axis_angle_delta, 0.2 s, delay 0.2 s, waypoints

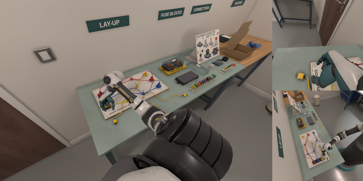R 439 -288 77, -39 16 -91, 75 63 -21, 23, tips 15 20 124, 16 74 125, 6 43 74, -9 40 66, -22 39 60. Base. Head -52 45. Camera 42 -69 680, 43 -55 -72, -79 -62 0

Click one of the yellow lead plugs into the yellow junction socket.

position: -2.0 -2.1 -3.3; rotation: 0.85 0.06 0.52 20.5; gripper: 2.3; thumb: 0.0 0.0 0.0; index: 0.0 0.0 0.0; middle: 0.0 0.0 0.0; ring: 0.0 0.0 0.1; little: 0.0 -0.1 0.0
base: 0.0 0.0 0.0
head: 0.2 0.0
